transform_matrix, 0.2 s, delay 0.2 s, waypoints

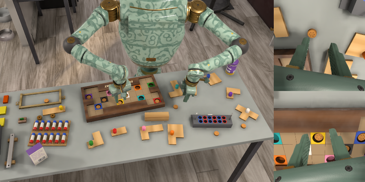R 439 -171 983, 0 0 -100, 47 -88 0, 36. L 419 186 988, -1 -12 -99, 100 -2 0, 36. Base. Camera 1413 -73 2195, -65 -1 -76, -2 100 1
right matrix: 0.881 0.473 0.000 0.439 0.473 -0.881 -0.003 -0.171 -0.001 0.003 -1.000 0.983; gripper: 0.036
left matrix: 0.023 1.000 -0.007 0.419 0.993 -0.024 -0.119 0.186 -0.119 -0.005 -0.993 0.988; gripper: 0.036
base: 0.000 0.000 0.000

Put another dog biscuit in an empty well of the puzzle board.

right matrix: 0.887 0.462 0.002 0.426 0.462 -0.887 -0.002 -0.072 0.001 0.003 -1.000 0.981
left matrix: -0.288 0.956 0.052 0.453 0.940 0.292 -0.176 0.285 -0.183 -0.002 -0.983 0.988
